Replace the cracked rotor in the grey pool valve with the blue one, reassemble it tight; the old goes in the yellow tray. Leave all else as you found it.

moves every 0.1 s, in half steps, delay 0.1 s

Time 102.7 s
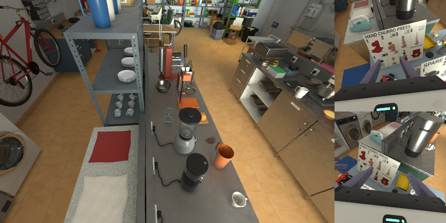C545 R576672065461562568587500550128e642694027 L505698048502570571600500498069e458700000

L463570439497490500500e475546431
L465568440497488500500
L469564444497488500500
L477550456497492500500
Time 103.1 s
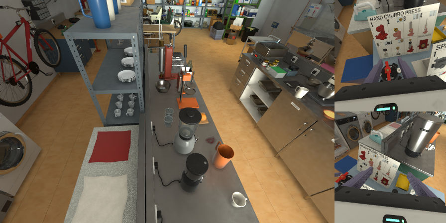C545 R576672065461562568587500550128e642694027 L496716032495571570600500508056e452710000

L484534470497494500500
L489518485
hold
hold
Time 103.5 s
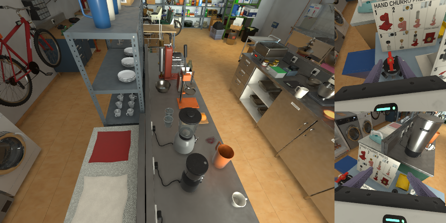C545 R576672065461562568587500550128e642694027 L492724025491572569599500513056e450713000

hold
L499516510
L497532519
L497544521
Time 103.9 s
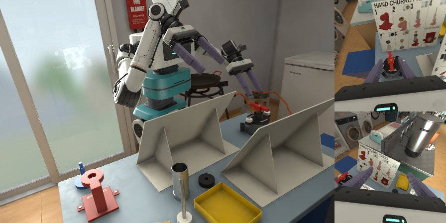C524 R539542429562562452439500421128e464564439 L602595496534572440413500451056e607584596

L512546479
L511538481
L508530485
L507528487
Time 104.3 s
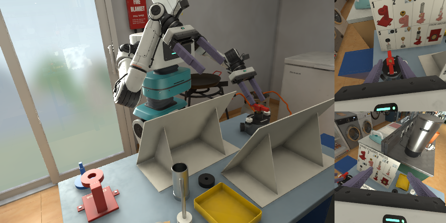C524 R539542429562562452439500421128e464564439 L605605492534572440413500451056e604587597

L505524488500500500466
L504514494
L501506497
hold
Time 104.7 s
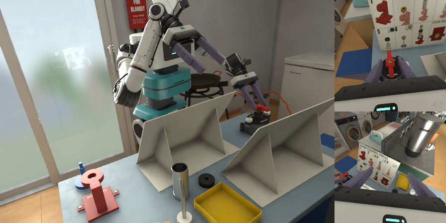C524 R539542429562562452439500421128e464564439 L606610490534572440413500451056e603589597

hold
hold
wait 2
L500480500
L500462500
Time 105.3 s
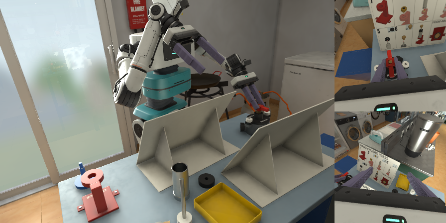C524 R539542429562562452439500421128e464564439 L606610490534572440413500451029e603589597

L494462501500506500500
L483474502500512500500
L465496506500518500500
L449516510500524500500
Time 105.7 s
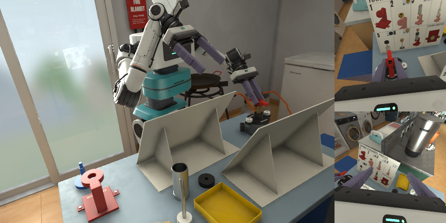C524 R539542429562562452439500421128e464564439 L604603490531572438411500455029e605586596

L438530511500530500500
L437540512500534500500
L437546512501536502500
L438546511499536503500
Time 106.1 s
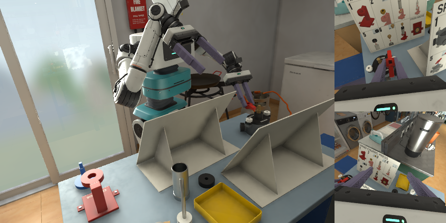C524 R539542429562562452439500421128e464564439 L592609492518572433403501475029e604587603

L441550512500536500500
L444552513500536500500
L446556514500536500500
L450558512500534500500
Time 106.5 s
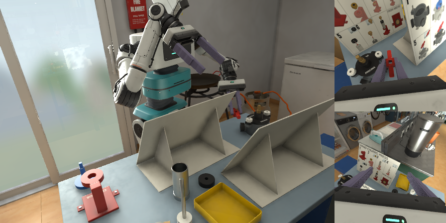C524 R539542429562562452439500421128e464564439 L578620495498572431400500503029e602588611

L456560511501534502500
L466558508501532502500
L480548505500524500500
L491538504500514500500
